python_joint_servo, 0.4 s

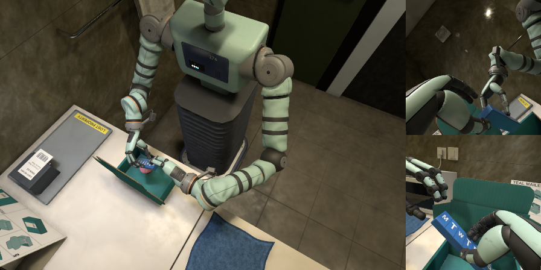R joints 29 15 -22 124 44 -92 89, 482 -31 987, 18 63 -76, 98 -12 13, 23, tips 12 22 104, 18 56 105, 4 58 106. L joints 41 31 -17 93 136 -75 -38, 482 46 1041, -1 -76 -65, -3 65 -76, 40, tips 13 -13 105, 18 -66 106, 3 -66 105. Torso joints 263. Base. Camera 656 328 1757, -42 -26 -87, -50 87 -2
right.servo_j([0.498, 0.270, -0.378, 2.163, 0.775, -1.611, 1.557])
right.gripper.move(0.023)
right.move_thumb(0.012, 0.022, 0.104)
right.move_index(0.018, 0.056, 0.105)
right.move_middle(0.004, 0.058, 0.106)
left.servo_j([0.716, 0.548, -0.299, 1.617, 2.373, -1.313, -0.664])
left.gripper.move(0.040)
left.move_thumb(0.013, -0.013, 0.105)
left.move_index(0.018, -0.066, 0.106)
left.move_middle(0.003, -0.066, 0.105)
torso.move(0.263)
base.move(0.000, 0.000, 0.000)

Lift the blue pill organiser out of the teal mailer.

right.gripper.move(0.008)
right.move_thumb(0.014, 0.044, 0.096)
right.move_index(0.017, 0.041, 0.100)
right.move_middle(0.004, 0.048, 0.102)
left.servo_j([0.710, 0.502, -0.360, 1.613, 2.254, -1.232, -0.634])
left.gripper.move(0.017)
left.move_thumb(0.014, -0.031, 0.101)
left.move_index(0.018, -0.053, 0.103)
left.move_middle(0.003, -0.058, 0.104)
